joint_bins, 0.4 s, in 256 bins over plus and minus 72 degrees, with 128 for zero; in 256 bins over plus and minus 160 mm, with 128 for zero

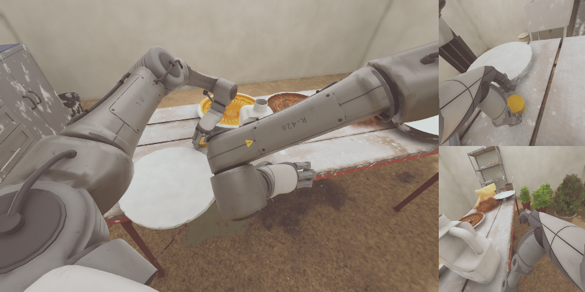R joints 116 11 -95 113 -117 102 22, 488 104 174, 63 39 -67, 53 -85 0, 104, tips 6 -39 115, 25 142 111, 7 143 112, -12 143 108. L joints 88 48 -128 45 -51 98 7, 620 437 32, -1 22 -97, 100 6 0, 60, tips 13 -15 134, 26 -87 135, 7 -95 136, -11 -44 70. Torso joints 614. Camera 128 46 559, 63 39 -67, 52 -85 0

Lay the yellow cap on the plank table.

128 128 128 128 128 128 128 255 128 128 128 128 128 128 128 128 128 128 128 128 141 131 124 142 126 138 156 161 127 132 128 128 124 128 128 129 128 128 128 128 128
